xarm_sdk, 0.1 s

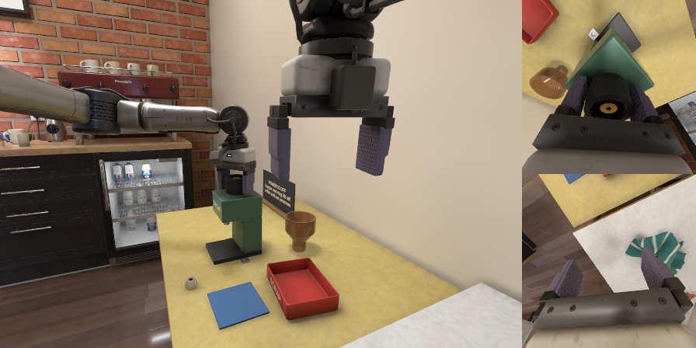R 500 64 324, 2 3 -100, 98 -19 1, 94. L 520 468 189, 1 1 -100, -60 80 0, 65. Camera 330 -160 375, 37 90 -23, 92 -38 1
right.set_servo_cartesian([500.1, 63.8, 324.0, 179.5, -1.9, 79.2])
right.set_gripper_position(850)
left.set_servo_cartesian([519.5, 467.7, 189.3, 180.0, 0.7, -142.8])
left.set_gripper_position(592)

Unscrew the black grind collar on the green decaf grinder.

left.set_servo_cartesian([519.4, 467.8, 189.3, 180.0, 0.7, -142.7])
left.set_gripper_position(252)
